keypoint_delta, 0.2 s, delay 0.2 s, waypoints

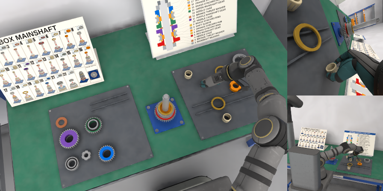R 222 963 494, -14 91 38, -94 -1 -33, 17, tips 13 18 104, 13 58 105, 5 36 58. Base. Camera 983, -5 91 42, 100 5 0

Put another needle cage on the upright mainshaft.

R498488498486499496514499506t501509498i501491498m500500496
